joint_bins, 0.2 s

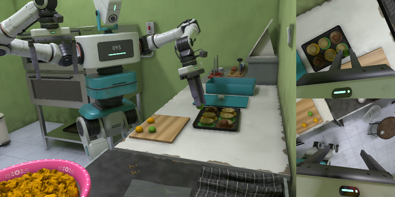R joints 133 70 -99 107 -65 115 -139, 358 -362 293, 0 0 -100, 0 -100 0, 128. L joints 108 25 -113 83 -88 72 -108, 593 151 111, 28 7 -96, 26 -97 0, 29. Torso joints 329. Base. Camera 1327 -592 438, -81 52 -28, 56 83 -7

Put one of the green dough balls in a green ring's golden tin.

128 128 128 127 128 128 128 255 129 145 124 125 129 125 108 57 127 128 128 128
